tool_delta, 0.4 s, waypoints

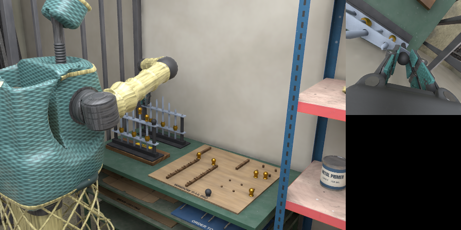R -175 697 2239, 0 100 0, -92 0 39, 26. Base. Camera 915, 0 33 94, 100 0 0

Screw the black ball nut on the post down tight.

R500501500500500597491 B500500500
